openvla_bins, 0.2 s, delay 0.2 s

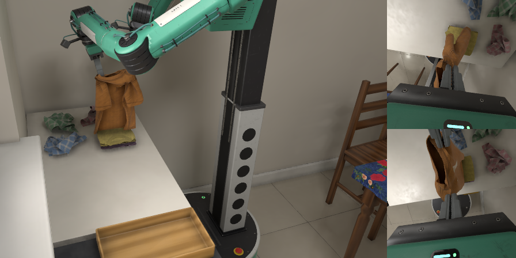R -242 -238 1446, -26 88 41, -38 -48 79, 2. L -352 -214 1412, 14 83 54, -38 -46 80, 3. Base. Camera 1633, 7 -87 -49

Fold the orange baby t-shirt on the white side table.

130 130 124 128 128 128 4 129 130 124 128 128 128 5 128 128 128
